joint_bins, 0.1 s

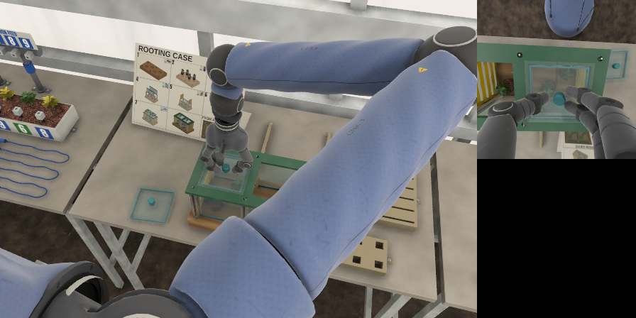R joints 98 33 -115 115 -67 -3 79, 659 -124 217, 1 3 -100, -1 100 3, 27, tips 0 -25 176, 15 24 178, -15 26 178. Torso joints 916. Base. Camera 31 -343 1111, 59 17 -79, 27 -96 -1

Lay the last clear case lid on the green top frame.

128 128 128 128 128 128 128 50 128 128 128 128 128 128 128 128 128 128 128 128 128
